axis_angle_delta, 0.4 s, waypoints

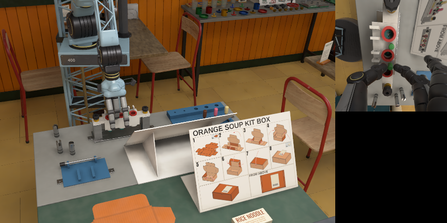R 519 165 923, 3 1 -100, 97 25 3, 14, tips 0 -22 175, 30 94 176, 0 16 178, -30 94 176. Base. Camera 1815 248 1786, -83 10 -55, 9 99 3

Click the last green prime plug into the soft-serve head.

position: -0.1 0.0 1.0; gripper: 1.7; thumb: 0.0 -0.2 0.0; index: 0.0 0.0 0.0; middle: 0.0 0.0 0.0; ring: 0.0 0.0 0.0
base: 0.0 0.0 0.0
